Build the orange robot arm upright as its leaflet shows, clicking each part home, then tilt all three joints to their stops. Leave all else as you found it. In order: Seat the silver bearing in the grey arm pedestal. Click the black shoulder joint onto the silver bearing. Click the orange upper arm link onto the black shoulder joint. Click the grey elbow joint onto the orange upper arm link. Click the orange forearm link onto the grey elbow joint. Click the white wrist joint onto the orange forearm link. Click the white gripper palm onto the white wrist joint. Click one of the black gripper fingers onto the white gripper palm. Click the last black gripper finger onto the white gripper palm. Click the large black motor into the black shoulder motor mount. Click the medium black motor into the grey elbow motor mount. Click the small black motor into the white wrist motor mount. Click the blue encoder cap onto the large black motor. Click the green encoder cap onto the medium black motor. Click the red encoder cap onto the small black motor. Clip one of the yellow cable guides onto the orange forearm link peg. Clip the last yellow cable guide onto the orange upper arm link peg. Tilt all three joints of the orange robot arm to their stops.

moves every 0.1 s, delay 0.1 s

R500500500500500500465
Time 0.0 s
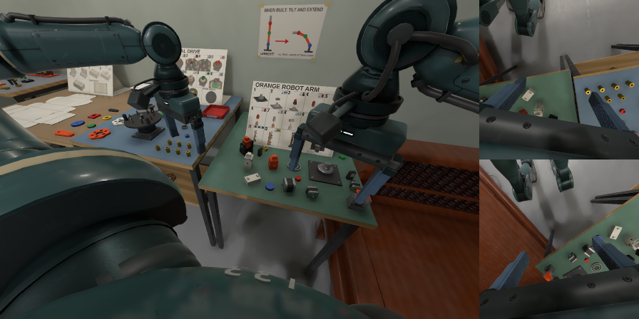C541 R540556303500600499424501565110e595520257 L464562343500600500423500564110e398508308 E540541

R508503497500501500500e507497493
R520508494500503500500e516493483
R533514490500505500500e525500476
R542518486500506500500
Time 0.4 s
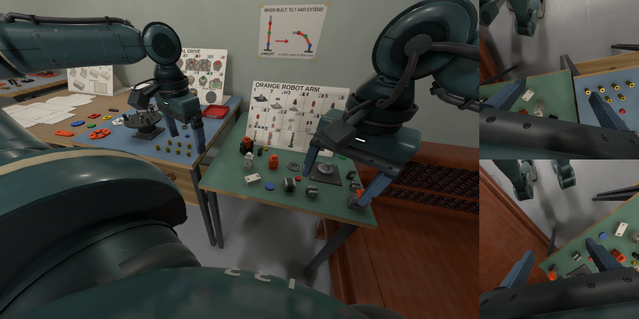C541 R546559301500600499426501567084e598518253 L464562343500600500423500564110e398508308 E540541

R547520485501507500500
R548519485501507500500
R541517487500506500500
R530513490500505500500
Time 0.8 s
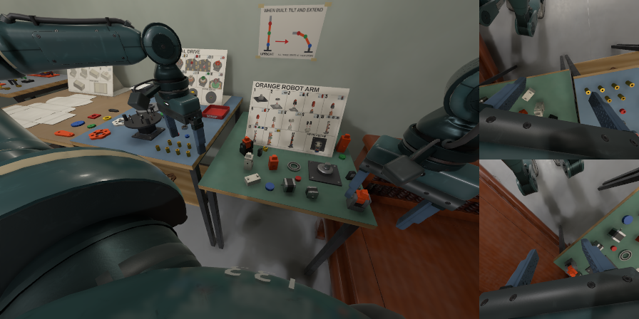C541 R566568294500600500434500575075e612524239 L464562343500600500423500564110e398508308 E540541

R517507495500503500500
R506502498
hold
hold
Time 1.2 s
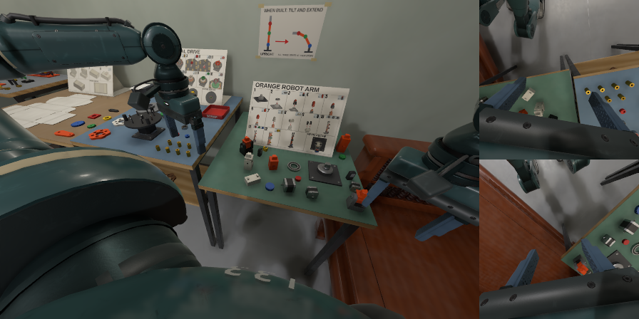C541 R572571292499600500436499577075e616528232 L464562343500600500423500564110e398508308 E540541

hold
R500500500
B503502504
B509507514
B518515528
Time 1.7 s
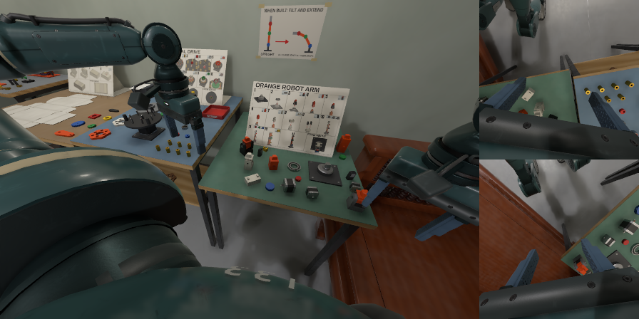C540 R572570292500600500436499577075e616527233 L464562343499600500423499564110e398508309 E540541

B526522541
B533528552
B537533559
B538535561
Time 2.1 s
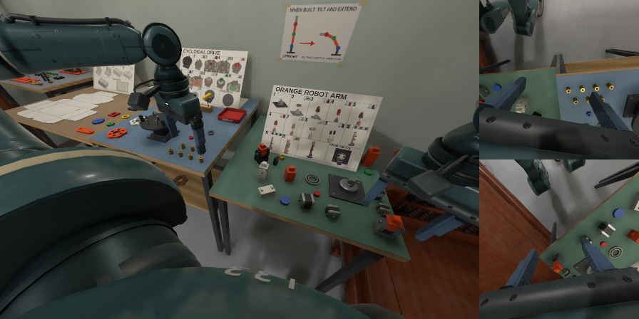C540 R572571292500600500436499577075e616527233 L464562343499600500423499564110e398508308 E540541

B539535562
B537533560
B534529555
B528524546
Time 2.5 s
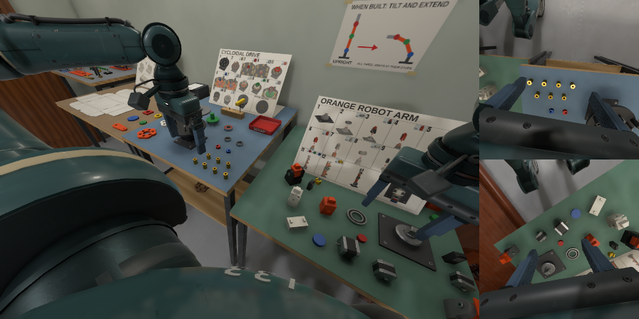C541 R572571292500600500436500577075e616527232 L464562343500600500423500564110e398508308 E540541

B522519536
B514512523
hold
hold
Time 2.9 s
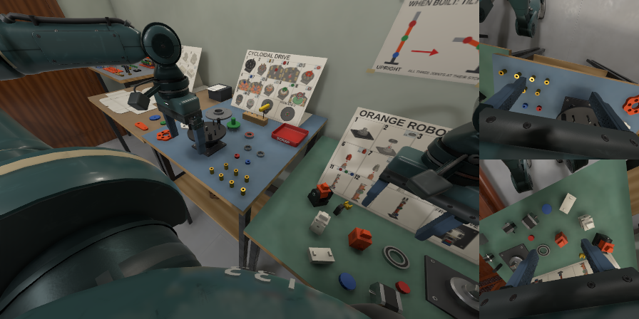C541 R572571292500600500436500577075e616527232 L465562343500600500423500564110e398508308 E540541

hold
hold
hold
hold
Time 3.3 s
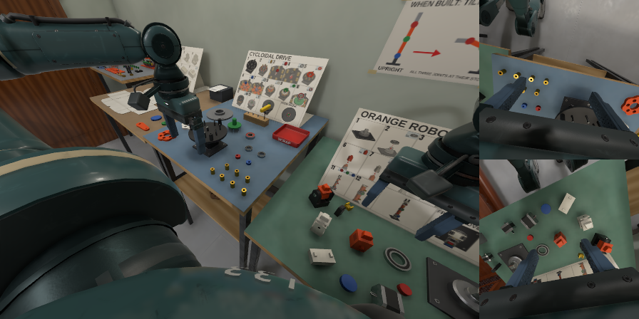C541 R572571292500600500436500577075e616527232 L464562343500600500423500564110e398508308 E540541

R509512500500507500500
R520526499500515500500
R530536499500521500500
R535542498500525500500
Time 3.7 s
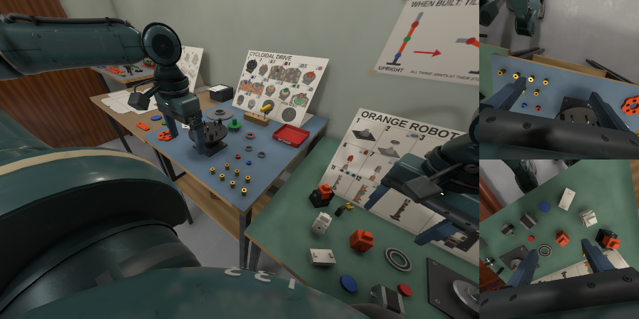C541 R577576292500600500445500584075e618530230 L464562343500600500423500564110e398508308 E540541

R538546498500527500500
R538546498500527500500
R537547497500527500500
R535545497500526500500
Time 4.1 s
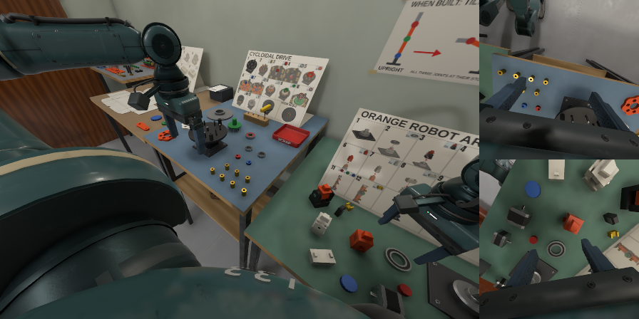C541 R593596291500600500483500598075e621540222 L464562343500600500423500564110e398508308 E540541

R526538498500521500500
R515527499500514500500
R507513499500507499500
R502504500
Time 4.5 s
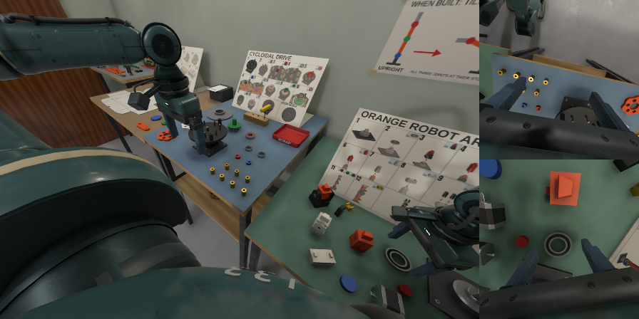C541 R604613290499600499514501599075e622548218 L464562343500600500423500564110e398508308 E540541

hold
hold
hold
hold
R500508499
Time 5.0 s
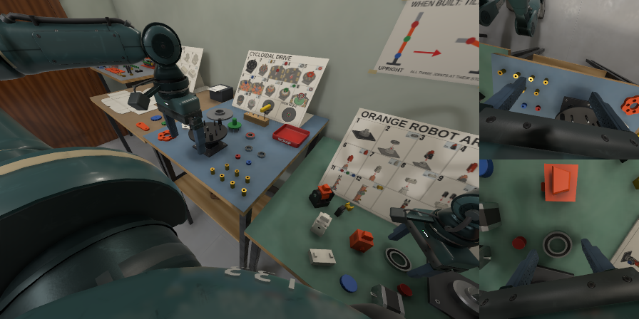C541 R605614290500600499516501599075e622548218 L464562343500600500423500564110e398508308 E540541

R500516498
R501514498
R500509499500501501460
R500504499500501500460
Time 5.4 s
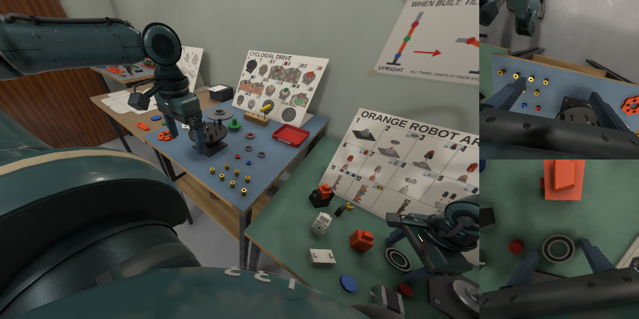C541 R605619289500600499516501599075e621550218 L464562343499600500423500564110e398508308 E540541

R500501499500500500460
R500500500500500500460
R500500500500500500490
R500500500500500500490
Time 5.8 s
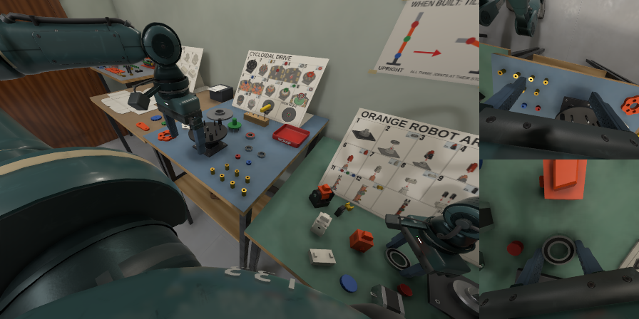C541 R605620289500600499517501599054e621551218 L464562343500600500423500564110e398508308 E540541

R500498500500500500490
R500488500
R501476498e503485496
R508470492500505500500
R517469485500511500500
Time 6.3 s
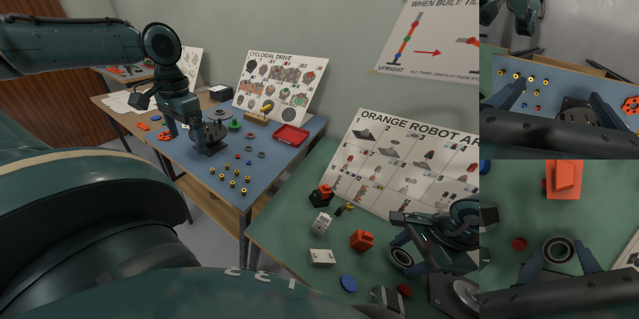C541 R605614288500600499517501599054e622548217 L464562343500600500423500564110e398508308 E540541

R526475479500517500500
R532481474500521500500
R534485471500523501500
R533488472499522501500
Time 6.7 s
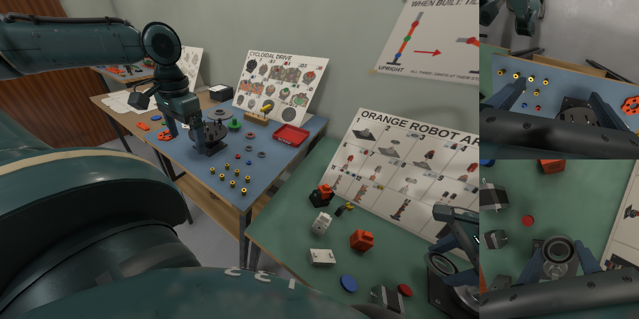C541 R616603280500600500540500592054e624542206 L464562343500600500423500564110e398508308 E540541

R526496478499518500500
R517504486500512499500
R509506493500506499500
R502504498500502500500
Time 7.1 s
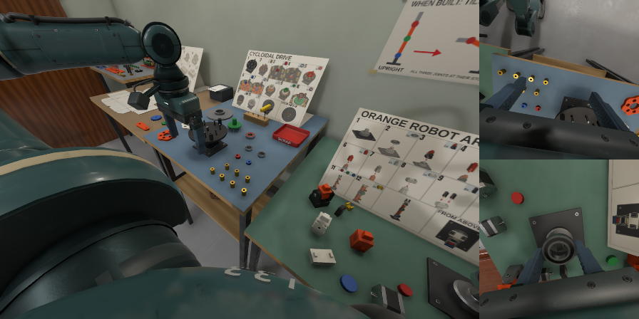C541 R627601270500600499564501577054e625542196 L464562343500600500423500564110e398508308 E540541

R500502500
hold
hold
E498500
E484499
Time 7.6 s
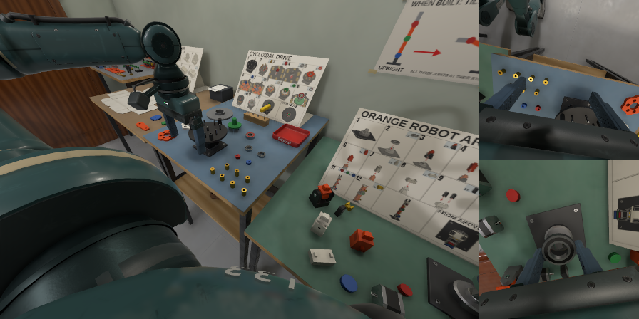C541 R627602269500600499565501576054e624542195 L464562343500600500423499564110e398508308 E540541

E457498
E424497
E394496
E372495
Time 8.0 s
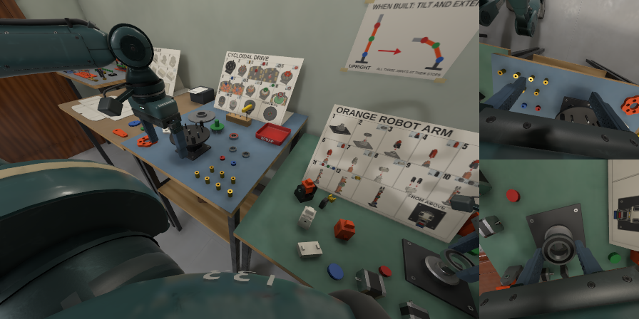C540 R620602288500600499552501585054e629542215 L448562336499600500414500551110e387508291 E531540

E361495
E363495
E378495
E404496
